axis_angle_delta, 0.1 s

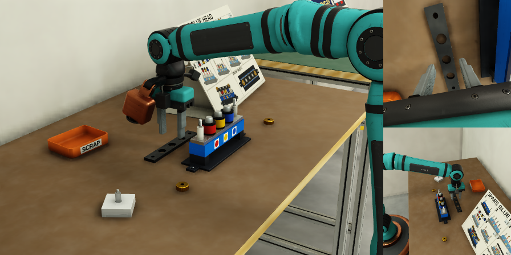R 645 -278 46, 0 0 -100, -97 24 0, 46. Camera 205 878 573, 29 -87 -39, -95 -31 -1

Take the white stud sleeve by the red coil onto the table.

position: -1.6 1.1 6.7; rotation: -0.85 0.08 0.52 0.1
